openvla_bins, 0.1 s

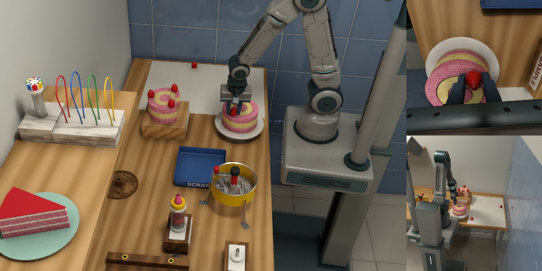R 115 -92 1800, -4 64 77, -100 -3 -2, 28. Base. Camera 2095, 3 -75 -66

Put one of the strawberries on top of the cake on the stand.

128 128 128 128 128 128 83 128 128 128
